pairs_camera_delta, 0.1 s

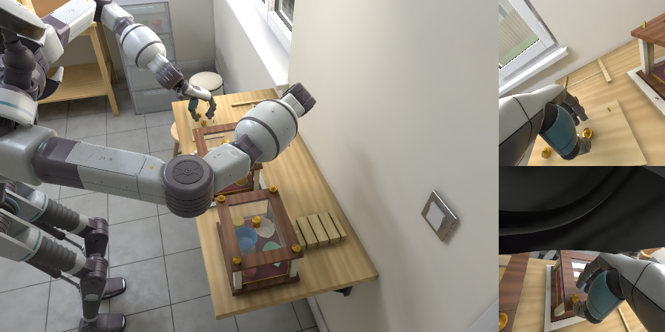R 26 -47 1294, 0 72 70, -95 -22 23, 27, tips 21 35 153, 34 82 154, 9 82 154. L -205 -220 1677, -1 72 70, -87 34 -36, 35, tips 21 -30 153, 33 -86 154, 9 -86 154. Base. Camera 1067, 1 -72 -70

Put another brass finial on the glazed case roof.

R: position x=+0 y=+0 z=+0 grip=+1 thumb thumb_x=+0 thumb_y=-1 thumb_z=+0 index index_x=+0 index_y=+0 index_z=+0 middle middle_x=+0 middle_y=+0 middle_z=+0 | L: position x=+0 y=+12 z=+13 rotation rx=-0.4 ry=-0.2 rz=-0.4 thumb thumb_x=+0 thumb_y=+0 thumb_z=+0 | base forward=+0 left=+0 turn_left=+0.0
